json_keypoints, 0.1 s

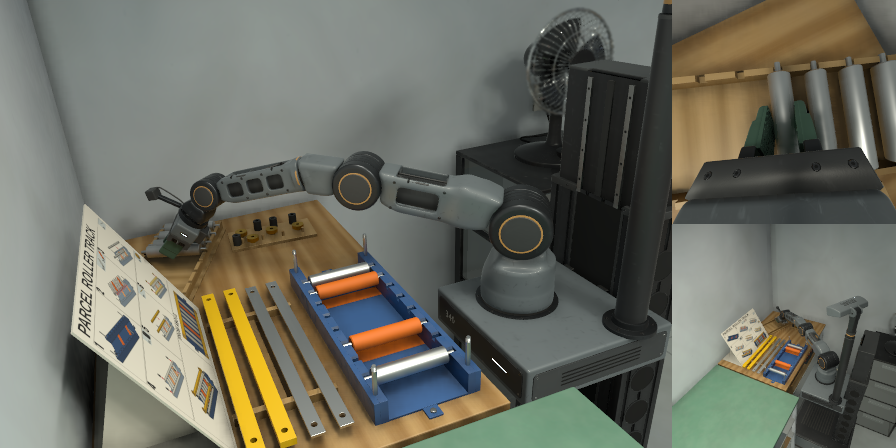R 684 -452 41, 57 -37 -74, -36 -92 18, 27. Base. Camera 691 813 616, -28 -86 -42, -94 34 -8
{"arm": {"points": [615.2, -407.7, 129.5, 692.0, -430.2, 37.1, 675.3, -472.9, 45.3]}, "base": [0.0, 0.0, 0.000]}

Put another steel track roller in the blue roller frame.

{"arm": {"points": [610.8, -396.3, 165.9, 678.5, -429.9, 72.1, 672.7, -448.5, 76.7]}}
